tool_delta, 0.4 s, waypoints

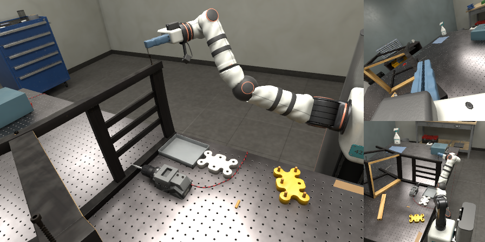R -132 230 804, -88 6 -47, -46 15 88, 3. Camera 627, -5 56 82, 100 10 0

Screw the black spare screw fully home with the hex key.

R498506497523509501497
